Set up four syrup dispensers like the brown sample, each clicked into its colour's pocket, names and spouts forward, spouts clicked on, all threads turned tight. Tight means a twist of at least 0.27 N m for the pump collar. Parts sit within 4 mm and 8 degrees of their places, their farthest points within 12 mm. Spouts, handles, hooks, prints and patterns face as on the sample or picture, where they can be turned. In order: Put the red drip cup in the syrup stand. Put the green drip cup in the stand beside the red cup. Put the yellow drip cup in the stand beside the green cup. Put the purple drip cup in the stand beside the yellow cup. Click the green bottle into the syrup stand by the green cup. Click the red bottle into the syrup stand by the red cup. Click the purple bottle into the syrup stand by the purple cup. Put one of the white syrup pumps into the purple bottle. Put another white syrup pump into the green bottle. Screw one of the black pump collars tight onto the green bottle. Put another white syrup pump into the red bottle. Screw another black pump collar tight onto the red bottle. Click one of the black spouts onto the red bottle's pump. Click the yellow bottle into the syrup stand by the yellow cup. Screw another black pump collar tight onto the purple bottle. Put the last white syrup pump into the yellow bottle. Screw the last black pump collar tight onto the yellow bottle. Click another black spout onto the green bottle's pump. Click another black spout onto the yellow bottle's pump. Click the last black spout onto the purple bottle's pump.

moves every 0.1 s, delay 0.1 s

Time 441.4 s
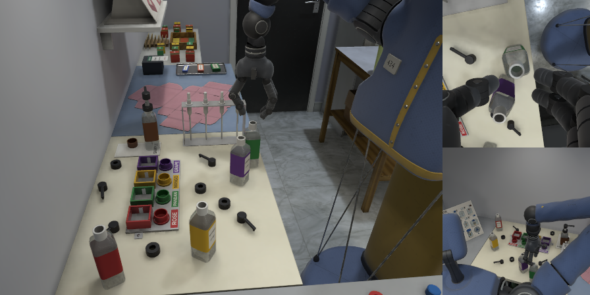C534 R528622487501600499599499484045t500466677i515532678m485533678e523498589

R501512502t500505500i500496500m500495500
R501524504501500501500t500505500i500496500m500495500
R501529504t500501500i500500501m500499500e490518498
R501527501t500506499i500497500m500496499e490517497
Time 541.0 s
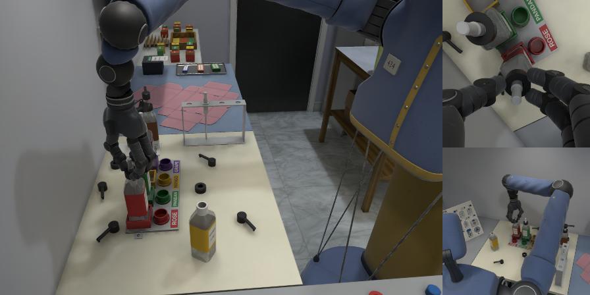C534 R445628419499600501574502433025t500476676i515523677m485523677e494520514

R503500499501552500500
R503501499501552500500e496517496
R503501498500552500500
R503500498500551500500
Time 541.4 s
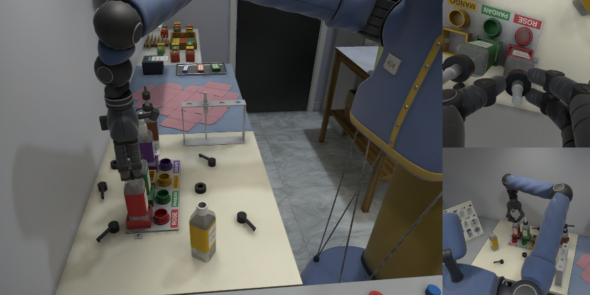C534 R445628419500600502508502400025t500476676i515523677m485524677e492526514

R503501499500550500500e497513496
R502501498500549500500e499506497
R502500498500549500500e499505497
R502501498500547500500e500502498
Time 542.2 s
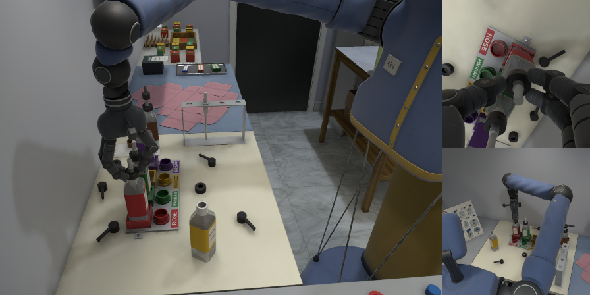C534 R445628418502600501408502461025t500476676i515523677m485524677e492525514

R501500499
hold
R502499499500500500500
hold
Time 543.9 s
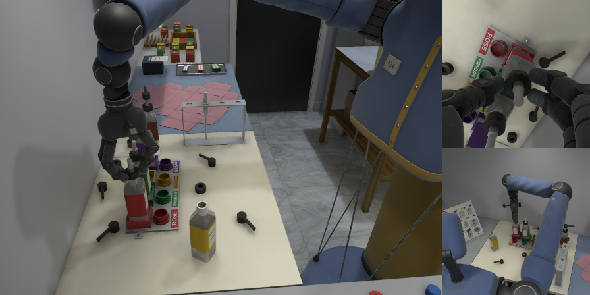C534 R446628419502600501419502442032t500473676i515527678m485527677e494521513

R500498500500450500500
R501498500500448500500t500498500i500501500m500500501
R501498500500448501500i500501500e505486493
R501498499500449501500
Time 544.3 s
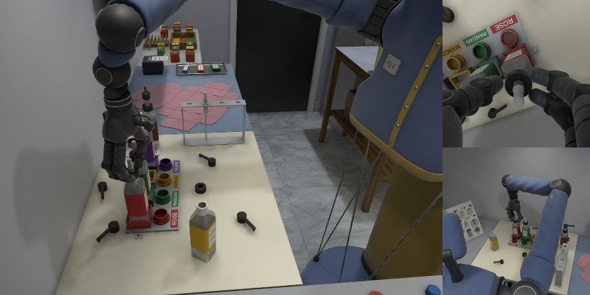C534 R445628419500600502479502402036t500470676i515528678m485529678e496515511

R501498499500448500500i500501500m500501500e506485492
R500498499500447500500m500501500
R500498500500446500500e507484492
R500499500500446500500
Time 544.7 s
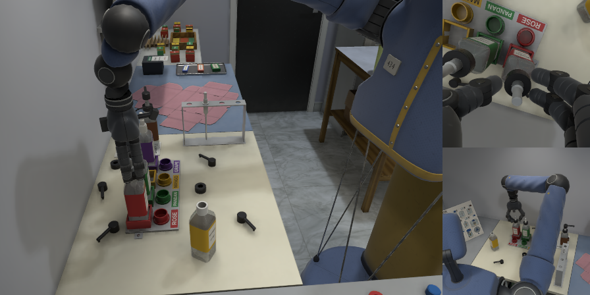C534 R445628419499600502553502415037t500470676i515529678m485529678e499507508

R501498500500446500500e508483491
R501498499500446501500
R501498499500446501500
R501498498500446500500e509485489
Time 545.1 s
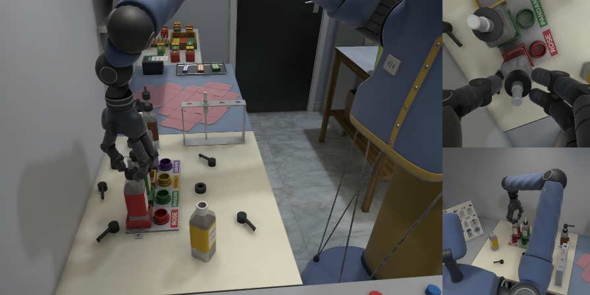C534 R445628419498600501597502478037t500470676i515529678m485529678e502499505

R501498498500446500500
R501498498500445500500e510484486
R501498499500444500500
R501498499500443500500
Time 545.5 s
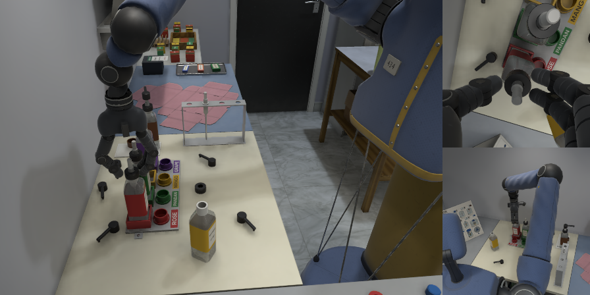C534 R444628418499600500583501555037t500470676i515529678m485529678e507491500

R502498499499444500500e512486484
R502498498499446500500
R502497499500450501500e507493488
R503498499500451501500e501500494
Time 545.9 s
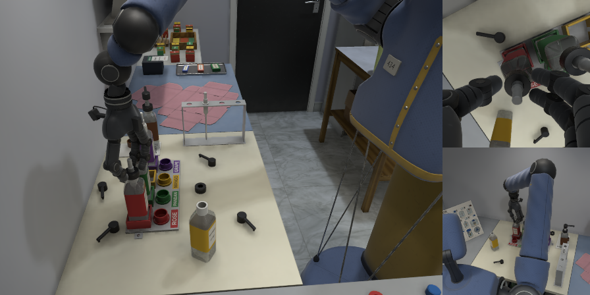C534 R445628418500600499521501598037t500470676i515529678m485529678e512485494

R502499500500450500500e498504498
R501499499500451500500e497506498
R502499499500451500500e497505498
R503498499500453500500e497505498
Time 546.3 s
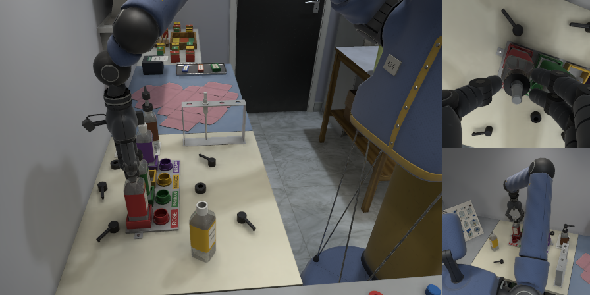C534 R445628418501600499451502587037t500470676i515529678m485529678e512485493

R503498499500461500500e494509501
R502499500500472500500e492511504
R501500500500486500500
R501499500500495500500
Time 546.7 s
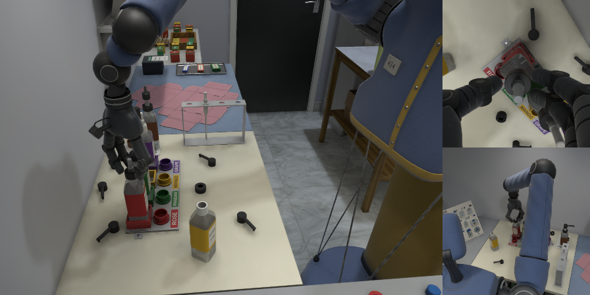C534 R445628418502600499419502559037t500470676i515529678m485529678e511486495

hold
hold
hold
Rm500499500
R501499499t500508500i500491500m500491500e495509501
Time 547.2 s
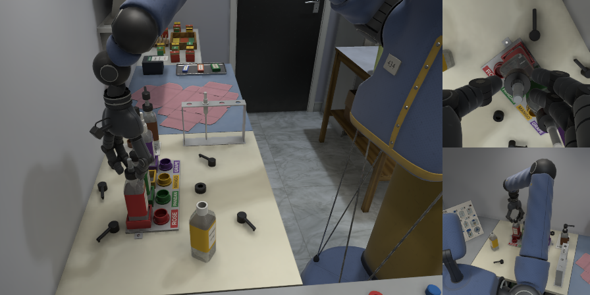C534 R445628418502600499419502558037t500470676i515529678m485529678e511486495

R501499499500502500500t500501500i500499500m500499500e493511504
R501499500500508500500t500504499i500497499m500496499e493511504
R501498499500516500500t500507497i500496498m500495498
R501499499500532500500t500509497i500494498m500493498
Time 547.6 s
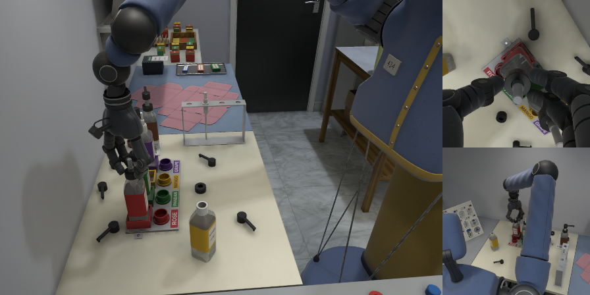C534 R445628418502600499426502567028t500474676i515524677m485524677e509489498

R500499499500547500500t500509498i500494499
R500500500500554500500
R500499500500555500500
R501500500501555500500m500494498
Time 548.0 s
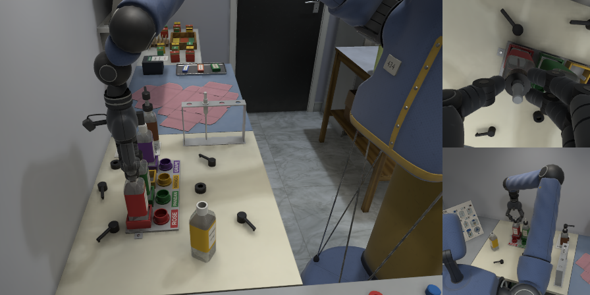C534 R445628418500600498489502599026t500474676i515523677m485524677e504496505

R501500500501556500500t500509497e488523508
R501500500500555500500
R501500500500554500500
R501500500500553500500e491521504
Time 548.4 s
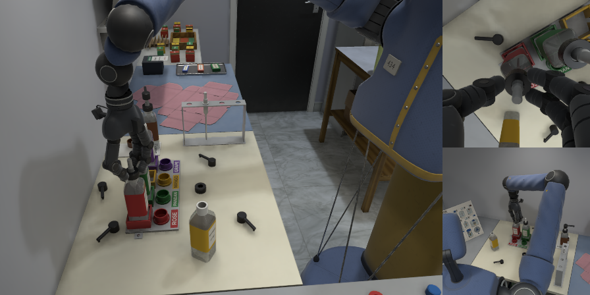C534 R445628418499600498564502577026t500475676i515523677m485523677e499505510

R502500500500552500500
R502500500500553500500
R502501500500553499500e492521500
R502500500501553499500
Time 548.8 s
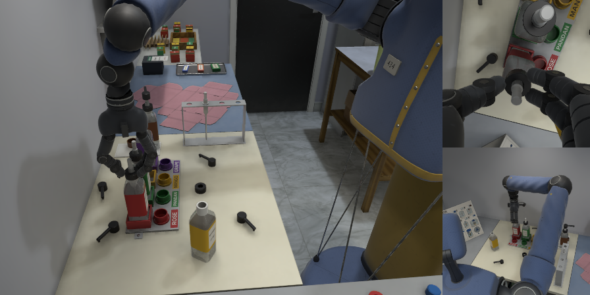C534 R444628418498600499599502511026t500475676i515523677m485524677e496512513

R503500500501553500500
R503501500500553500500
R503501500500553500500e495517499
R502500500500553500500
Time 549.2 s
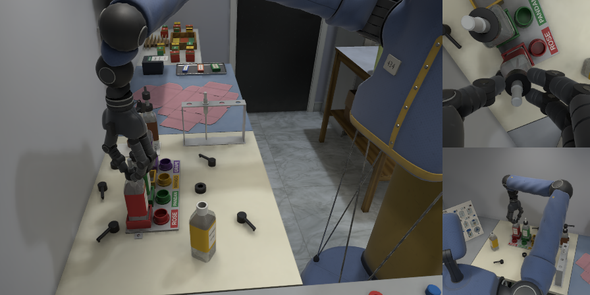C534 R445629419498600501579502439026t500475676i515523677m485524677e494519514

R503500499501552500500
R503501499500552500500
R502501499500551500500e496516497
R502501499500550500500
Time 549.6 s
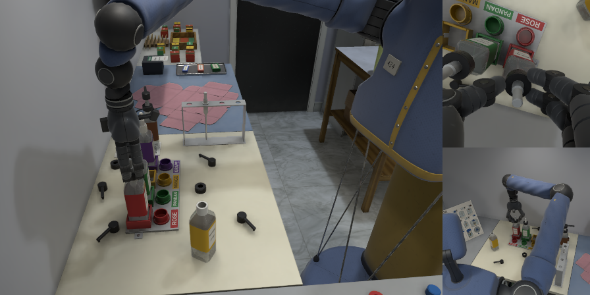C534 R445629419499600501516501401026t500475676i515523677m485524677e492525514

R503500498500551500500
R503501498500548500500e497512496
R502501498500541500500e501496495
R502500499500529500500e503487492
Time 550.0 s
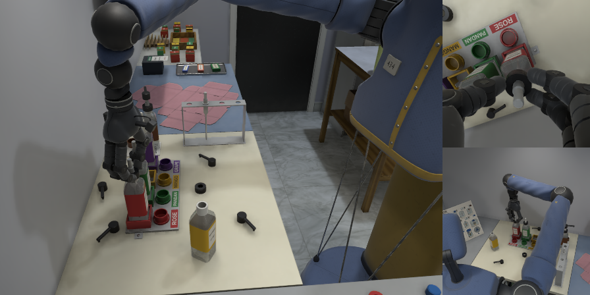C534 R445629419501600501451501413026t500475676i515523677m485524677e492527514

R502500499500516500500
R501500499
hold
R501499500500500500500
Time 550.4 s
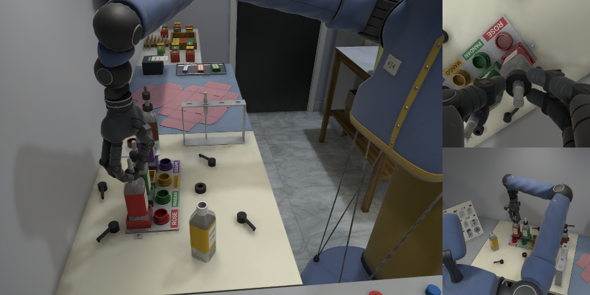C534 R445629419501600501439501421026t500476676i515523677m485525677e492525514

hold
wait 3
R501499499500506500500t500510497i500493498m500489497e501497495
R501499499501513500500t500520492i500486495m500482494e503491492
R501499499501515500500t500528487i500479492m500475491e504488491
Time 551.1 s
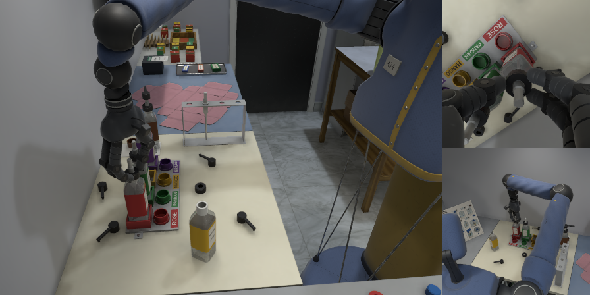C534 R445629419501600501434502425025t500476676i515522677m485525677e493523513

R500499499501515500500e504489492
R500499499500510501500
hold
hold
